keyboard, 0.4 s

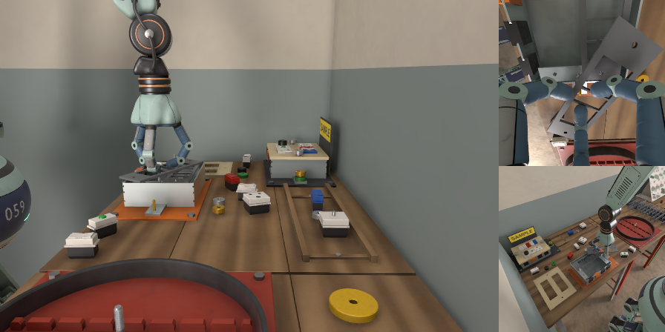R -177 188 723, 0 100 0, 84 -1 -54, 25, tips 0 -20 131, 19 9 132, -19 9 133. Base. Camera 271, 0 24 97, 100 0 0

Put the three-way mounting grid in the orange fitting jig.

> a43 r2 w69 q24 x15
